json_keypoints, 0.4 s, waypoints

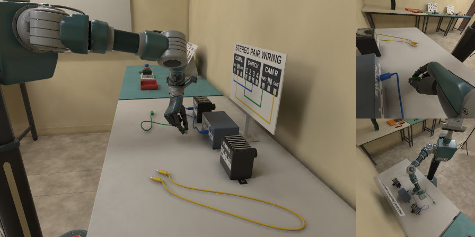R 483 -289 41, 6 -48 -87, -99 -10 -1, 0, tips 30 53 121, 22 74 128, 6 40 65, -10 38 58, -21 38 54. Base. Camera -256 -862 463, 72 59 -37, 64 -77 0
{"arm": {"points": [475.6, -230.8, 145.7, 492.7, -288.0, 41.1, 472.8, -290.0, 40.9], "thumb": [29.8, 53.2, 120.5], "index": [22.1, 73.9, 128.0], "middle": [6.0, 40.3, 64.8], "ring": [-9.7, 37.5, 58.5], "little": [-21.4, 37.8, 54.3]}, "base": [0.0, 0.0, 0.000]}

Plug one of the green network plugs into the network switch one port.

{"arm": {"points": [491.1, -215.6, 127.1, 476.7, -283.7, 28.9, 457.4, -284.4, 34.3], "thumb": [28.2, 62.6, 116.1], "index": [21.8, 60.8, 125.9], "middle": [6.0, 40.3, 64.9], "ring": [-10.3, 37.1, 59.2], "little": [-20.4, 37.4, 54.9]}}
